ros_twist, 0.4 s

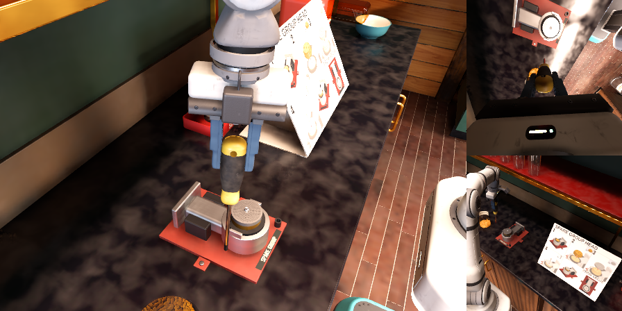R 478 323 1198, -1 10 -99, -91 -41 -4, 31. Base. Camera 319 640 1506, 34 -68 -65, -88 -47 2

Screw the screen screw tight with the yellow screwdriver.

twist: {linear: {x: 0.008, y: -0.173, z: 0.046}, angular: {x: -0.16, y: -0.04, z: 0.59}}
gripper: {position: 0.000}
cmd_vel: {linear: {x: 0.000, y: 0.000}, angular: {z: 0.000}}
